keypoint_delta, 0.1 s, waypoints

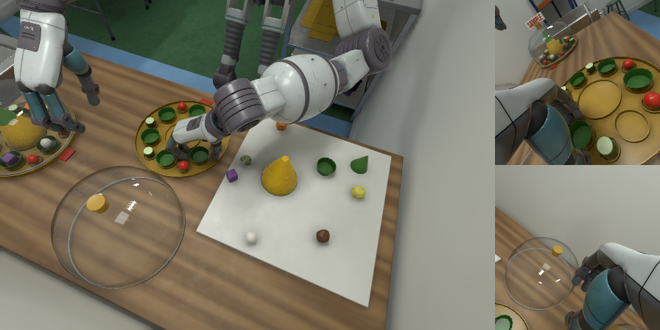R -315 388 341, 0 100 0, -27 0 -96, 48, tips 21 24 153, 34 92 155, 9 92 154. L -118 593 376, 0 100 0, 99 0 -11, 60, tips 21 -17 153, 34 -98 154, 9 -99 155. Base. Camera 624, 2 87 50, 100 -3 0

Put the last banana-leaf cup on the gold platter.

R500500500500499505497500497t500500500i500500499m500500500 L500477500504501500495501501t500500500i500500500m500500500 B500500500
